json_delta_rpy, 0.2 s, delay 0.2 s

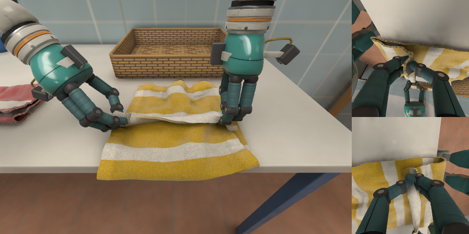R 415 -103 49, -15 -1 -99, -99 0 15, 0, tips 0 -4 142, 12 -2 141, -12 9 146. L 405 112 50, -13 -60 -79, 99 -8 -11, 0, tips 0 6 142, 12 -7 145, -12 -9 145. Base. Head 0 42. Camera 192 0 248, 74 0 -67, 0 -100 0

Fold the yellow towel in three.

{"right": {"position": {"x": 5.3, "y": -0.6, "z": -5.8}, "rotation": {"roll": 0.0, "pitch": 0.6, "yaw": 0.0}}, "left": {"position": {"x": 4.8, "y": 0.1, "z": -4.6}, "rotation": {"roll": 0.3, "pitch": 0.0, "yaw": -0.5}}}
